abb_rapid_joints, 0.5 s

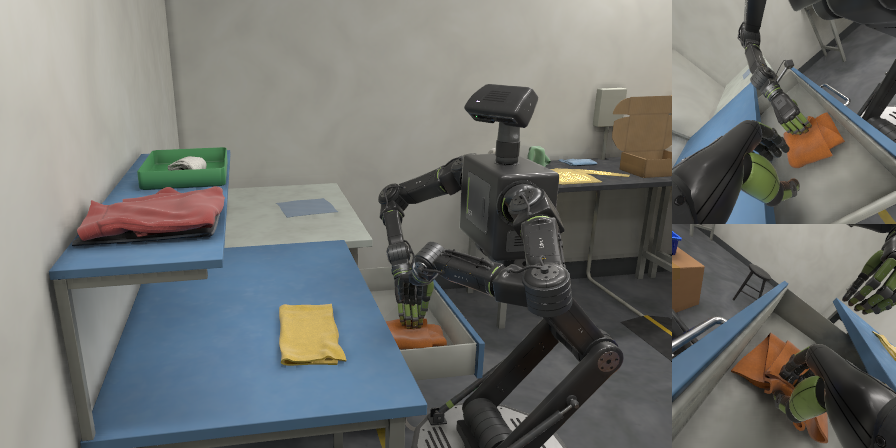R joints 56 45 -102 119 -115 29 164, 261 -28 719, -6 13 -99, 2 99 13, 12, tips 15 37 122, 21 64 124, 4 65 124, -13 64 122, -28 66 109. L joints 53 70 -68 130 98 -54 -41, 303 150 866, 0 -9 -100, 0 100 -9, 41, tips 15 -19 124, 21 -75 126, 4 -75 126, -13 -76 121, -27 -77 110. Torso joints 378. Base. Camera 725 1529 1574, -13 -94 -31, -99 15 -1
T_ROB_R: MoveAbsJ [55.7,45.0,-101.8,118.5,-115.3,28.9,164.2], vmax, fine, tool0;
T_ROB_R: g_MoveTo 12.1;
T_ROB_R: Set_thumb [15.3,37.2,121.7];
T_ROB_R: Set_index [21.1,63.6,124.4];
T_ROB_R: Set_middle [4.1,65.1,124.4];
T_ROB_R: Set_ring [-12.7,63.7,121.9];
T_ROB_R: Set_little [-28.0,65.7,109.2];
T_ROB_L: MoveAbsJ [53.3,69.6,-67.6,130.3,98.4,-53.6,-40.6], vmax, fine, tool0;
T_ROB_L: g_MoveTo 41.1;
T_ROB_L: Set_thumb [14.8,-19.0,124.4];
T_ROB_L: Set_index [21.1,-74.8,125.9];
T_ROB_L: Set_middle [3.8,-75.4,125.5];
T_ROB_L: Set_ring [-12.9,-75.7,121.3];
T_ROB_L: Set_little [-27.4,-77.3,109.5];
Set_torso [377.6];
Set_base [0.0,0.0,0.0];

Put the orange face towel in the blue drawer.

T_ROB_R: MoveAbsJ [51.1,41.8,-93.4,119.6,-119.6,42.6,168.5], vmax, fine, tool0;
T_ROB_R: g_MoveTo 0.0;
T_ROB_R: Set_thumb [16.3,45.6,119.6];
T_ROB_R: Set_index [20.1,55.3,123.5];
T_ROB_R: Set_middle [4.1,59.1,123.6];
T_ROB_R: Set_ring [-12.7,58.5,122.0];
T_ROB_R: Set_little [-27.0,60.9,109.2];
T_ROB_L: MoveAbsJ [53.2,69.6,-67.7,130.3,98.3,-53.5,-40.6], vmax, fine, tool0;
T_ROB_L: g_MoveTo 41.3;
T_ROB_L: Set_thumb [14.9,-18.8,124.5];
T_ROB_L: Set_index [21.1,-74.9,125.9];
T_ROB_L: Set_middle [3.8,-75.5,125.5];
T_ROB_L: Set_ring [-12.9,-75.8,121.3];
T_ROB_L: Set_little [-27.3,-77.5,109.5];
Set_base [-0.1,0.0,0.0];
